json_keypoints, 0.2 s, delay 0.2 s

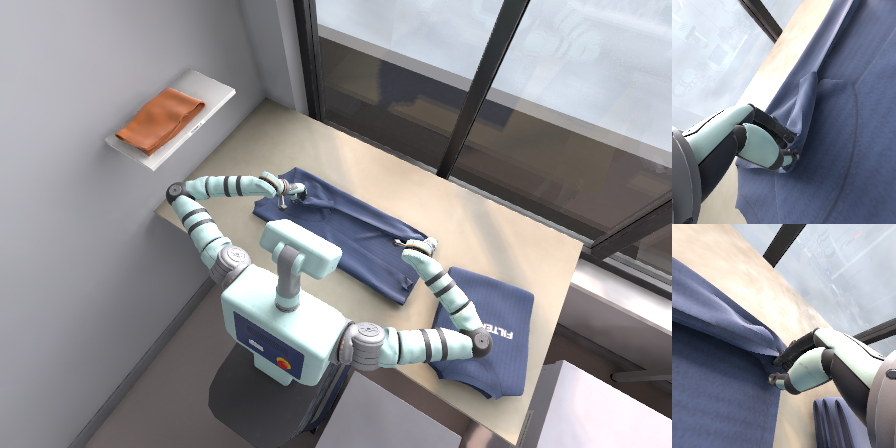R 542 -267 31, 2 -1 -100, 94 -33 3, 11, tips 13 27 104, 18 51 105, 4 51 105. L 507 238 39, -1 0 -100, -93 37 1, 12, tips 13 -27 105, 17 -51 105, 3 -52 106. Base. Camera 7 -253 1151, 38 25 -89, 50 -87 -3
{"right": {"points": [539.5, -265.8, 150.7, 527.5, -262.0, 30.4, 557.0, -272.3, 31.2], "thumb": [12.7, 27.3, 104.5], "index": [17.7, 50.9, 105.2], "middle": [3.6, 51.3, 105.3]}, "left": {"points": [507.9, 238.3, 158.6, 491.9, 244.3, 38.7, 521.2, 232.5, 38.4], "thumb": [12.7, -27.0, 104.6], "index": [17.5, -50.6, 105.2], "middle": [3.4, -51.9, 105.6]}, "base": [0.0, 0.0, 0.000]}

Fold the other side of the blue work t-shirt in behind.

{"right": {"points": [541.8, -267.4, 151.0, 517.5, -259.1, 31.9, 558.0, -272.8, 30.3], "thumb": [12.5, 21.5, 104.6], "index": [17.6, 56.8, 105.2], "middle": [3.6, 56.7, 105.4]}, "left": {"points": [509.3, 236.6, 158.7, 482.4, 247.5, 40.4, 520.9, 232.1, 37.5], "thumb": [12.2, -22.5, 104.6], "index": [17.6, -56.5, 105.4], "middle": [3.4, -56.6, 105.5]}, "base": [0.1, 0.0, 0.000]}
